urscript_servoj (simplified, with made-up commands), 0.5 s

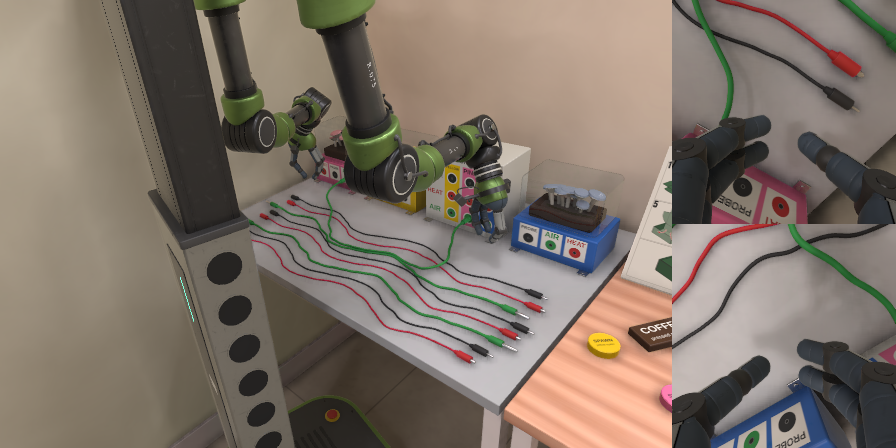R joints -18 8 80 -31 -102 -60, 500 -138 87, 10 9 -99, 23 97 11, 21, tips 0 -20 146, 12 19 146, -12 18 147. L joints 35 -4 95 -35 -91 -85, 343 471 89, 9 -4 -100, -64 76 -8, 21, tips 0 20 146, 12 -19 146, -12 -19 147. Torso joints 829. Base. Camera -267 -834 701, 41 77 -49, 85 -51 -10
right: servoj([-0.3091, 0.1452, 1.3948, -0.5460, -1.7849, -1.0463])
right: rq_move(213)
right: set_thumb([0.000, -0.020, 0.146])
right: set_index([0.012, 0.019, 0.146])
right: set_middle([-0.012, 0.018, 0.147])
left: servoj([0.6183, -0.0755, 1.6507, -0.6137, -1.5877, -1.4793])
left: rq_move(212)
left: set_thumb([0.000, 0.020, 0.146])
left: set_index([0.012, -0.019, 0.146])
left: set_middle([-0.012, -0.019, 0.147])
set_torso([0.829])
set_base([0.000, 0.000, 0.0000])

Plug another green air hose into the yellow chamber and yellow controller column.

right: servoj([-0.1567, 0.0400, 1.5277, -0.4626, -1.9435, -0.7953])
right: rq_move(212)
right: set_thumb([0.000, -0.019, 0.145])
right: set_index([0.012, 0.018, 0.146])
right: set_middle([-0.012, 0.018, 0.146])
left: servoj([0.7333, -0.1031, 1.6778, -0.6060, -1.7851, -1.2291])
left: set_thumb([0.000, 0.019, 0.146])
left: set_index([0.012, -0.018, 0.146])
left: set_middle([-0.012, -0.019, 0.146])
set_base([0.000, 0.000, -0.0002])
